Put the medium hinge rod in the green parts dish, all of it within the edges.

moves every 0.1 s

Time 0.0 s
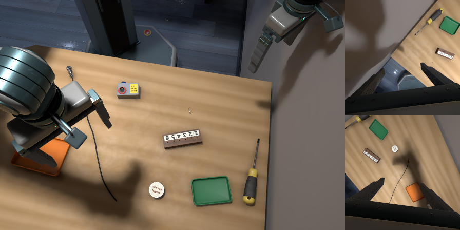C568 R447646295500600500422500438128e371591331 L564655357500600500422500438128e578600440

R500499502500500500487 L500499502
R503500503499498499500
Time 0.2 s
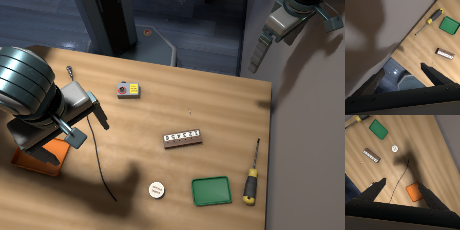C568 R447646295500600500422500438115e371591331 L564655357500600500422500438128e578600440

R509501504499495497487
R518504507498490494500
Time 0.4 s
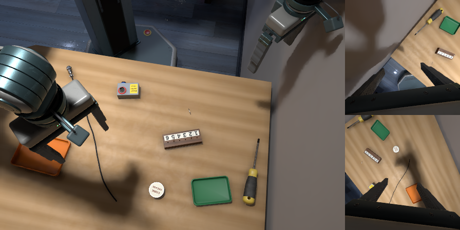C568 R449647295502600499424501435102e371592331 L564655357500600500422500438128e578600440

R528508510497486492487
R537513514496483490500
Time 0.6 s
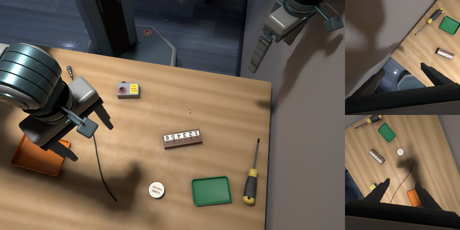C568 R454648297507600498430503428089e371593331 L564655357500600500422500438128e578600440

R543517516496482489487
R546519517496482489500e511510495
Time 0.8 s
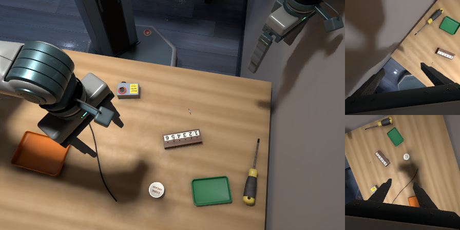C568 R462652299514599496439506421076e372595330 L564655357500600500422500438128e578600440

R547520517496482489487
R547521517496482489500
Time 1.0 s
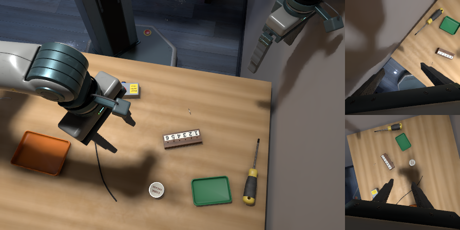C568 R470656302520598496448507415063e374596329 L564655357500600500422500438128e578600440

R546523517496481488487
R546525517496481488500
